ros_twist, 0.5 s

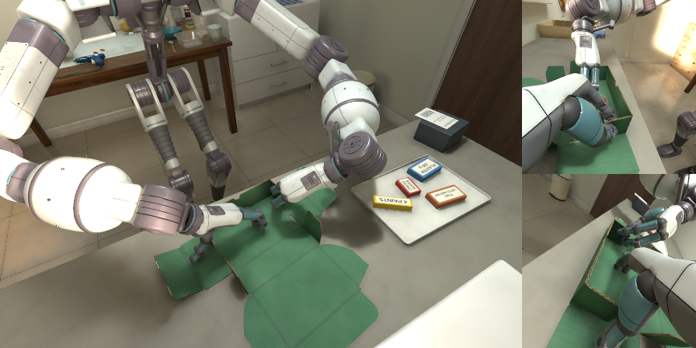R 696 -155 787, 4 1 -100, 8 100 1, 119, tips 21 -33 140, 29 147 141, 5 150 140. L 677 33 830, -58 -3 -81, -3 100 -1, 0, tips 23 -48 152, 32 -65 155, 6 -65 153. Base. Camera 1101 -300 1420, -61 39 -69, 58 82 -5

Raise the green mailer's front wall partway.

right_twist: {linear: {x: 0.000, y: 0.000, z: 0.000}, angular: {x: 0.00, y: 0.00, z: 0.00}}
right_gripper: {position: 0.119}
right_thumb: {thumb_x: 0.000, thumb_y: 0.000, thumb_z: 0.000}
right_index: {index_x: 0.000, index_y: 0.000, index_z: 0.000}
right_middle: {middle_x: 0.000, middle_y: 0.000, middle_z: 0.000}
left_twist: {linear: {x: 0.001, y: 0.000, z: 0.066}, angular: {x: 0.00, y: 0.00, z: 0.00}}
left_gripper: {position: 0.002}
left_thumb: {thumb_x: -0.002, thumb_y: 0.039, thumb_z: 0.012}
left_index: {index_x: 0.003, index_y: -0.031, index_z: 0.011}
left_middle: {middle_x: 0.000, middle_y: -0.016, middle_z: 0.005}
cmd_vel: {linear: {x: 0.000, y: 0.000}, angular: {z: 0.000}}
